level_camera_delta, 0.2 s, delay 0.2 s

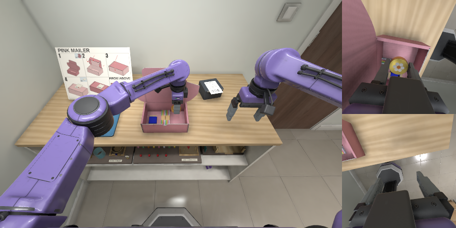R 270 400 323, 0 100 0, 100 0 -2, 94. L 28 508 469, 0 100 0, 0 0 -100, 49. Base. Head 0 50. Camera 619, 0 77 64, 100 0 0

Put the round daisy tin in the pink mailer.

R500500500 L501555500500500500490 B500500500
